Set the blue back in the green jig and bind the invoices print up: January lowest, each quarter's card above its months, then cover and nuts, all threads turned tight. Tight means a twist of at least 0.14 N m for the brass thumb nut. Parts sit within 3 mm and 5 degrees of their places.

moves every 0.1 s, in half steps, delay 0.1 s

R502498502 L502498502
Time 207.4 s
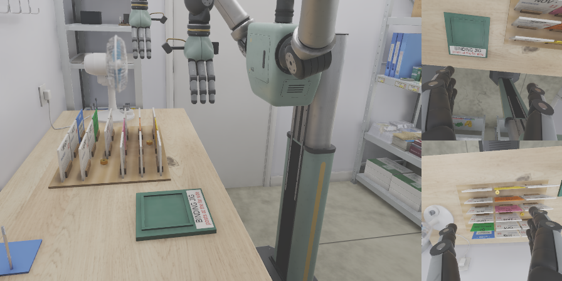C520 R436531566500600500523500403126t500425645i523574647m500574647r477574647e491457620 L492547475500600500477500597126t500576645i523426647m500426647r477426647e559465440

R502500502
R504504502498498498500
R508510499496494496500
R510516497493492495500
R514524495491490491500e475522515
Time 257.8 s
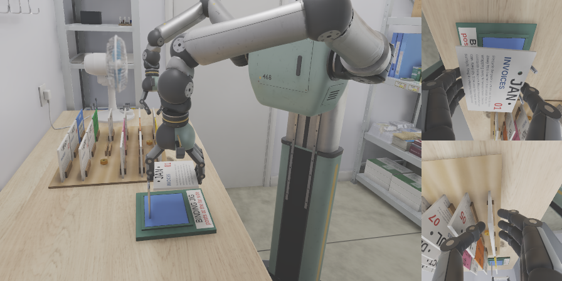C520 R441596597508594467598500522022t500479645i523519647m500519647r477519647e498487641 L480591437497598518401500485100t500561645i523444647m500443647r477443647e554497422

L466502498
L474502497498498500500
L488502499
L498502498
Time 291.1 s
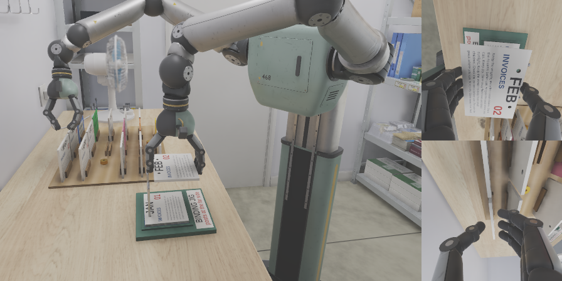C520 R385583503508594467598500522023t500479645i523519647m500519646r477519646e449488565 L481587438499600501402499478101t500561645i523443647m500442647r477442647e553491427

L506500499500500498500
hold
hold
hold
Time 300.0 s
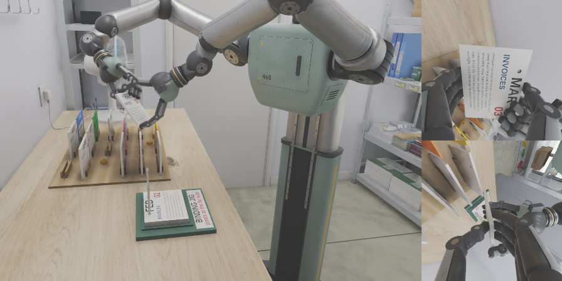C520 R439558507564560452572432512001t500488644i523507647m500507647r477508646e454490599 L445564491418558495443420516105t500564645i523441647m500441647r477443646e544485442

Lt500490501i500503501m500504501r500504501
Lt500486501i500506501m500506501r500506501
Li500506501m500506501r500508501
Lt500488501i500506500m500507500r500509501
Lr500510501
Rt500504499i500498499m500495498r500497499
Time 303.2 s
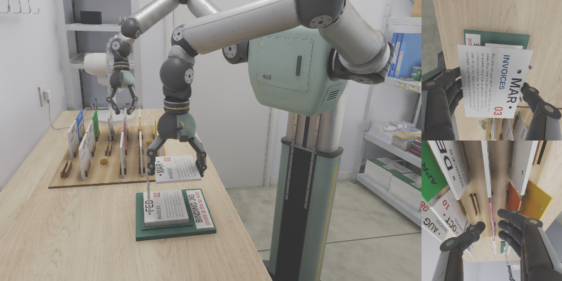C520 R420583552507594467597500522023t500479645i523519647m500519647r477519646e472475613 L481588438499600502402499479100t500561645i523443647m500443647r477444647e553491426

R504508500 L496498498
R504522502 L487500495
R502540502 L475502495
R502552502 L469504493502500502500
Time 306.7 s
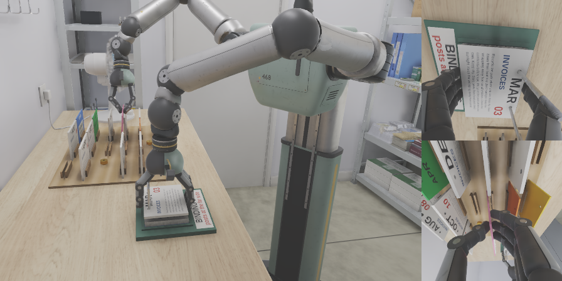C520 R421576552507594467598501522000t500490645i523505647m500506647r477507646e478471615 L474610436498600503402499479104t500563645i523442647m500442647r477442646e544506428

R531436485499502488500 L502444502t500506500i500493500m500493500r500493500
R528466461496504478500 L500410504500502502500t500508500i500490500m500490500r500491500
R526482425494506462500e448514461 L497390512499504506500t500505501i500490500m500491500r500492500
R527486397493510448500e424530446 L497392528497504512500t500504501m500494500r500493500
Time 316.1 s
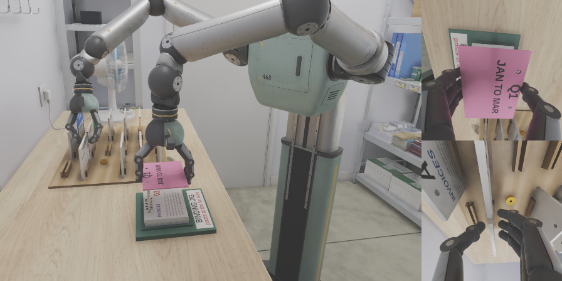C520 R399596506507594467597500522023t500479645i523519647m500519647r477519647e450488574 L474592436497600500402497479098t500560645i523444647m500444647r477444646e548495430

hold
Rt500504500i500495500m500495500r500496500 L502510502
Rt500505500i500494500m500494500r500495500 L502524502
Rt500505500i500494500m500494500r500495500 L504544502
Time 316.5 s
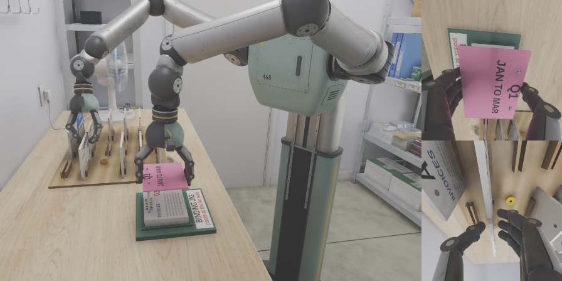C520 R400596506507594467597500522018t500481645i523516647m500516647r477517647e450488574 L474595436497600500402497479098t500560645i523444647m500444647r477444646e547497429

Rt500505500i500494500m500494500r500495500 L504558500
Rt500505500i500494500m500494500r500495500 L504560500
Rt500505500i500494500m500494500r500495500 L504548500
Rt500505500i500494499m500493499r500494500 L504528502
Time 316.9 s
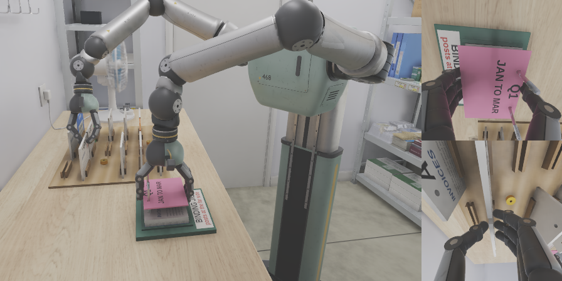C520 R399596506507594467597500522006t500486645i523509647m500510647r477511647e450488574 L474607436497600500402497479098t500560645i523444647m500444647r477444646e545504429

Rt500505500i500495499r500494500 L504512502
Rt500500499i500499499m500498499r500494500
Rt500505498i500497499m500497499r500499499
Rt500509496i500495498m500495498r500498498
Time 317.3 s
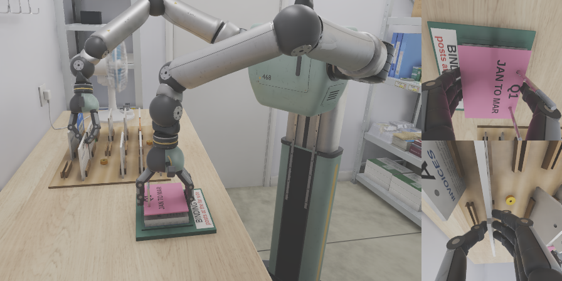C520 R400596506507594467598500522004t500486646i523508647m500508647r477507647e450488574 L474608436497600500402497479099t500560645i523444647m500444647r477444646e545505428

Rt500513494i500493497m500494497r500497497
R504494500 Lt500491501i500506501m500505501r500506501
R504474500m500493497r500495498 L502498500t500497500i500502500m500502500r500502500
R502450500t500511495 Lt500501500i500499500m500499500r500499500
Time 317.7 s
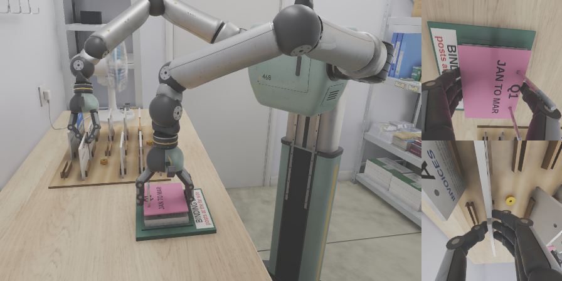C520 R400594506508594467598500522001t500488645i523507647m500507647r477508646e450487574 L474608436497600500402497479099t500561645i523444647m500444647r477444646e545505429

R504414500
R508388501e524460516 Lt500501500i500499500m500499500r500499500
R521384504e527460523 L504492500i500499500m500499500r500499500
R533400505500500498500e528460521 L504480500t500503500i500497500m500497500r500497500
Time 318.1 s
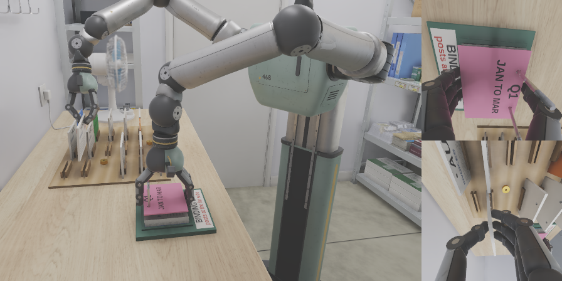C520 R401573507507594467598500522001t500489645i523507647m500507647r477508647e456477579 L474608436497600500402497479103t500562645i523442646m500442647r477442646e545505428

R541432504499500490500 L502444500t500506500i500493500m500493500r500493500
R549462503498504478500 L502408502t500508500i500490500m500490500r500490500
R562480501494508462500 L500394516499502508500t500507501m500489500
R576482500493510448500 L496398539498506516500i500493500m500493500r500493500
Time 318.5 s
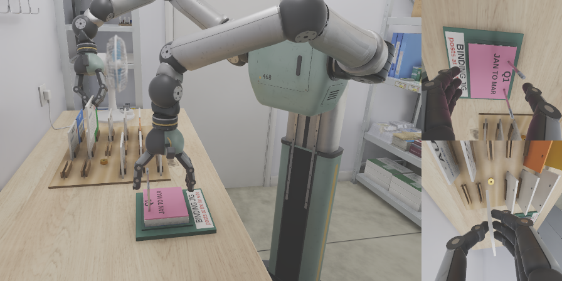C520 R412563507521591464597485519001t500489645i523507647m500507647r477508647e458475584 L473591437494600500402494479120t500570645i523433646m500432647r477433646e549495429

R586482499490510441500 L491412567493512529500t500503500
R590482499490512439500 L486426594490516541500
R588486499490512441500 L483432608491518549500e534462494
R578486500493510448500 L481434611491518551500e523466504
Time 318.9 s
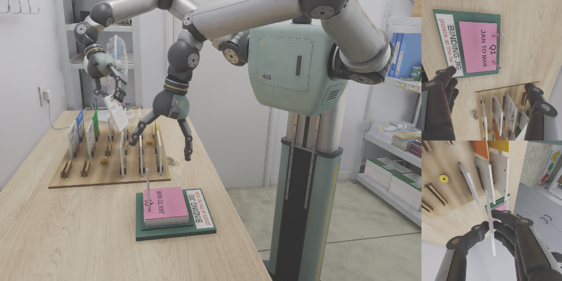C520 R431559507553572456583446513001t500489645i523507647m500507647r477508647e455485593 L469574456466594495406466492125t500572645i523429646m500429647r477429646e557484427

R554490500494508464500 L479438611491518551500e507474513
R530492499496504478500 L473442609491518551500e492480523
R514496501 L463452604491516551500e474490535
L454462599491516549500e460500544
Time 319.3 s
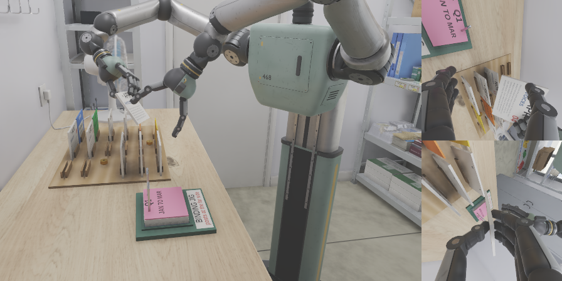C520 R439558507564560452573432511001t500489645i523507647m500507647r477508647e453492598 L461561479433574495426433507126t500572645i523429646m500429647r477429646e555479432

L454480577494514537500e460510538
L461494548496508523500e467518528
L476500523497504512500
Rt500510496i500494498r500493497 L491502507
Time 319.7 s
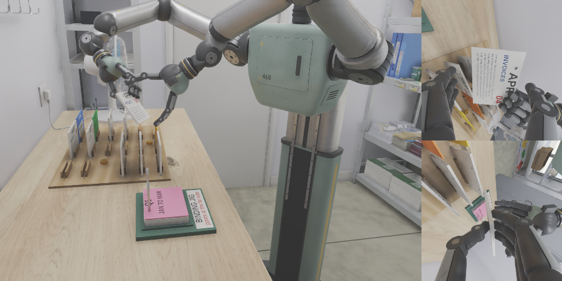C520 R438558507564560452572432512001t500489644i523507647m500507647r477508647e453492599 L452559491420560497441421515126t500572645i523429646m500429647r477429646e549481439

L500500498
hold
hold
hold
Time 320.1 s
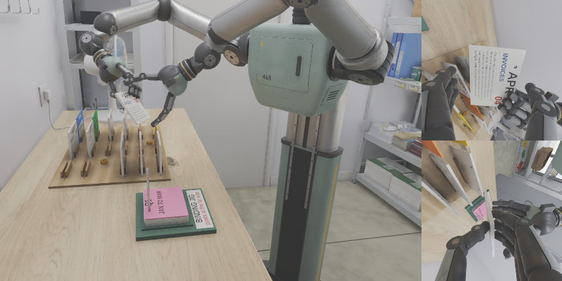C520 R439558507564560452572432512001t500489645i523507647m500508647r477508647e453492599 L451559491419559497441421515126t500572645i523429646m500429647r477429646e548482439

hold
R504498500
hold
R506500499
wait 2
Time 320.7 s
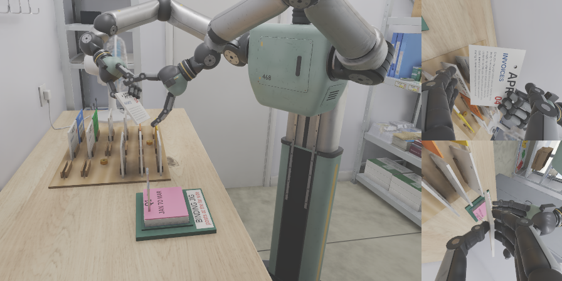C520 R439558507564560452572432512001t500489645i523507647m500507647r477508647e453492599 L451559491419559497441421515126t500572645i523429646m500429647r477429646e548482439

hold
L494502503498500500500t500496500i500504500m500503500r500504500
L485508506494498501500t500495500i500505500m500504500r500505500
L476514504t500495500i500505500m500504500r500505500
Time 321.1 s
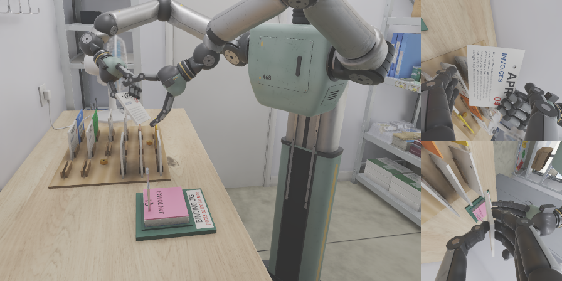C520 R439558507564560452572432512001t500489645i523507647m500507647r477508647e453492599 L449560491420559495441421516120t500569645i523432647m500432647r477432647e546482441

L474516501498500500500t500496500i500505500m500504500r500505500
L482512498i500505500m500504500r500505500
L494504499t500498500i500505500m500504500r500505500
L502500500t500498500i500505500m500504500r500505500
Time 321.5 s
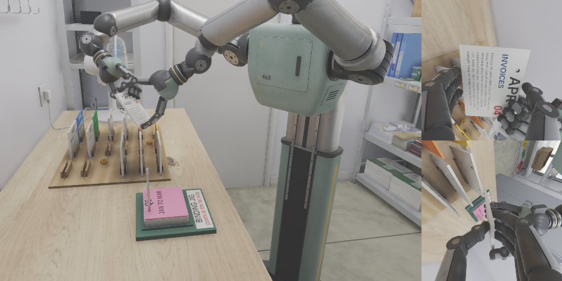C520 R439558507564560452572432512001t500489645i523507647m500507647r477508647e453492599 L444563491420559495441421517111t500566645i523439647m500437647r477439647e544485443

Lt500497500i500505500m500504500r500505500
Lt500497500i500505500r500505500
Lt500496500i500505500m500503500r500505500
Lt500496499i500499500m500504499r500499500
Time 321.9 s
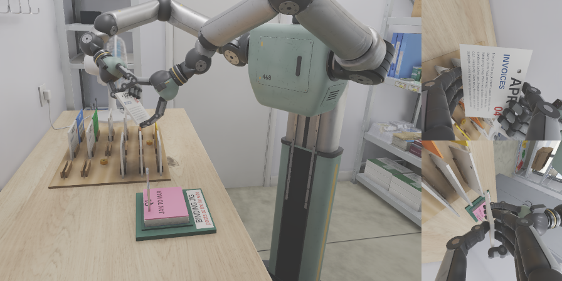C520 R439558507564560452572432512001t500489645i523507647m500507647r477507646e453492599 L445563492420559495441421517105t500563645i523443646m500441647r477443646e544485443

R504498500500500498500 Lt500501499i500499500r500499500
Lm500504500
Lt500496501i500504501m500501501r500504501
R504498500t500508497i500495498m500495498r500496498 Lt500490502i500506501m500503501r500506501
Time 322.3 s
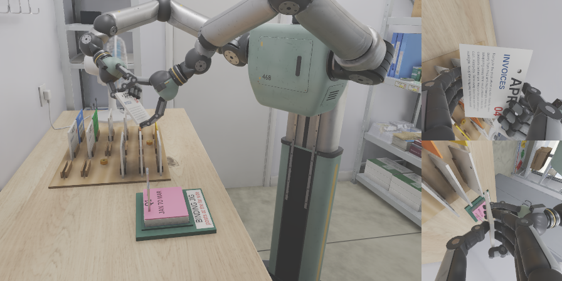C520 R439558507565559452572431512002t500489645i523507647m500508647r477508647e453492599 L445563492420559495441421517102t500561645i523443647m500442647r477443647e544485443

Rt500503499i500498499m500498499r500499499 Lt500486502i500508501m500506501r500508501
Rt500499500i500501500m500501500r500501500
R504496502 Li500508501m500507501r500508501
Rt500499500i500501500m500501500r500501500
Rt500499500m500501500r500501500
R502496502t500497500i500503500m500503500r500503500
R495490507t500493500i500508500m500508500r500507500
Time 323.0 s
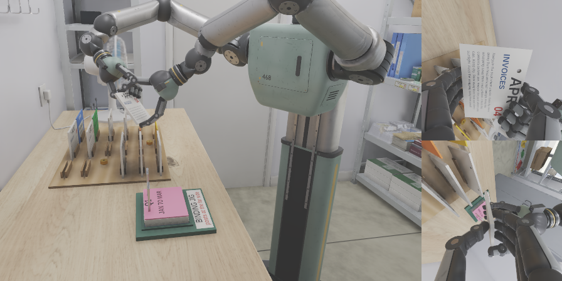C520 R439558507565559452572431512006t500486645i523509647m500509647r477509647e453492599 L445563492420559495441421517100t500561645i523443647m500443647r477443647e544485443

R489482513500500502500t500490500i500510500m500510500r500509500 L504500498500498498500
R481476532501500506500t500493500i500508499 L512504485501496492500
R480478554501498510500t500497500 L525508469502494484500
R483494582504496518500 L542518441507490471500
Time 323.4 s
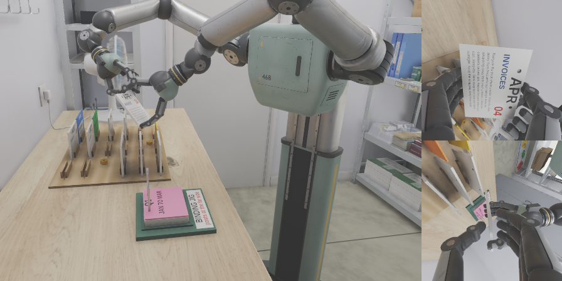C520 R435555513563561452574433512023t500478645i523518647m500519647r477518647e456488600 L446564489422563494437424515100t500561645i523443647m500443647r477443647e545485441

R487512606505494528500t500501500m500500499 L557526416510486459500e532496456
R494526619505492532500 L566532399511484453500e534498456
R497532623508492533500e553452531 L568534398511482451500e526504463
R495536627508492535500 L569536394512480446500e519510470
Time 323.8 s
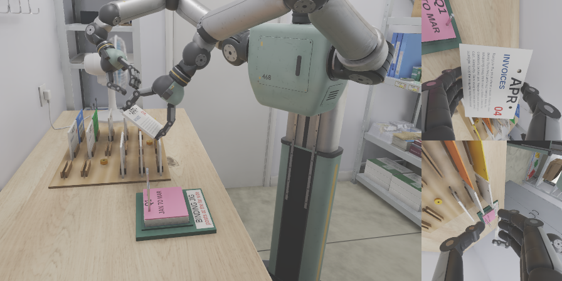C520 R431558536551574456585449513023t500479645i523519646m500519646r477519647e467478609 L459571471445583492416445502100t500561645i523443647m500443647r477443647e552484432

R495536629508492537500 L567538394512480446500
R495536629508492535500 L567542392512482446500
R497538629508492535500 L566544399511484449500
R497546627508492535500 L552540420508486461500
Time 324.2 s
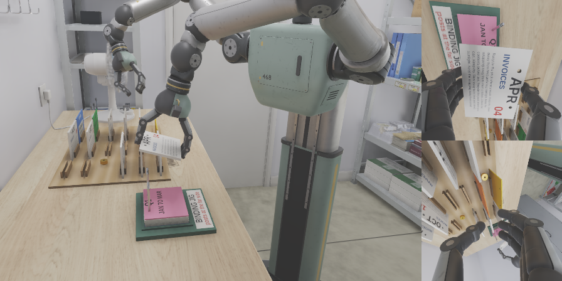C520 R428567563532586461595472516022t500479645i523519646m500519646r477519647e480472618 L474581448483598497403482485100t500561645i523443647m500443647r477443647e554488427

R497554625508492535500 L538538442505490471500
R498558611507492531500 L523524469502494484500
R499556591507494525500 L509510489
R502540556506498515500
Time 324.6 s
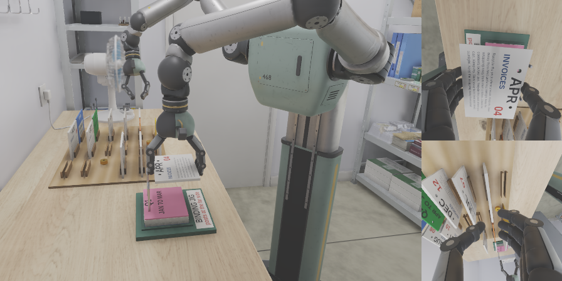C520 R426579589512593465598495521022t500479645i523519646m500519646r477519647e488472626 L481588438501600501402501479100t500561645i523443647m500443647r477443647e551492427

R502518522503500508500
R503506506
hold
hold
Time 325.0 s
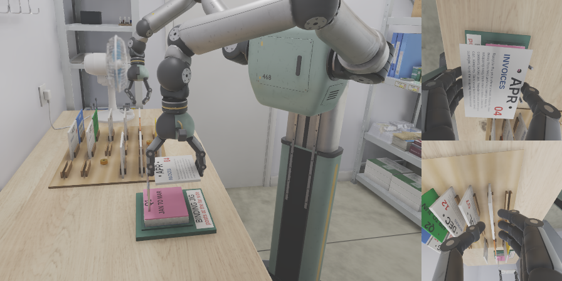C520 R426584594507594467598500522022t500479645i523519646m500519646r477519647e489473627 L481588438501600501402501479100t500561645i523443647m500443647r477443647e551492427

hold
hold
hold
hold
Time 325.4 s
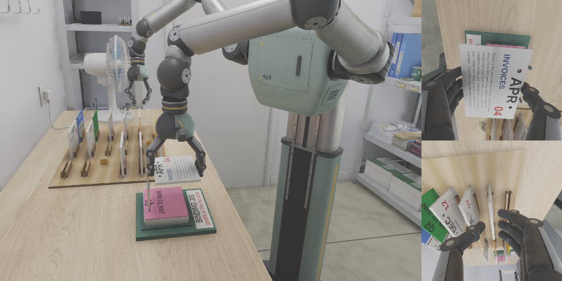C520 R426584594507594467598500522022t500479645i523519646m500519646r477519647e489473627 L481588438501600500402501479100t500561645i523443647m500443647r477443647e551492427

R502496500 L504498500
hold
hold
hold
R504508502 L496498498
